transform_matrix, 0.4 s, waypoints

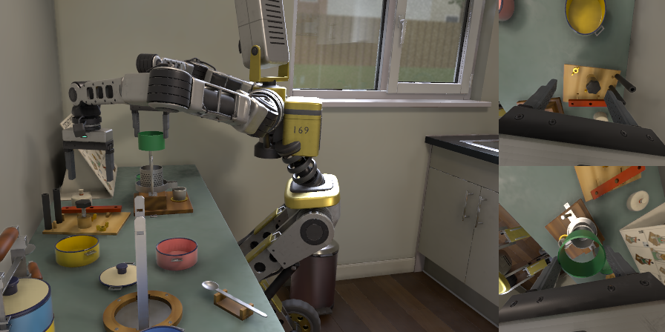R 391 90 233, 0 -1 -100, 100 3 0, 80. L 460 340 162, 0 0 -100, 100 6 0, 90. Base. Camera -85 1312 465, 13 -96 -25, -99 -14 3
right matrix: -0.031 1.000 -0.003 0.391 0.999 0.031 -0.006 0.090 -0.006 -0.004 -1.000 0.233; gripper: 0.080
left matrix: -0.062 0.998 -0.003 0.460 0.998 0.062 0.000 0.340 0.000 -0.003 -1.000 0.162; gripper: 0.090
base: 0.000 0.000 0.000

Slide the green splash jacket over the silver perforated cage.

right matrix: -0.129 0.992 -0.001 0.393 0.992 0.129 0.000 0.095 0.000 -0.001 -1.000 0.182; gripper: 0.078
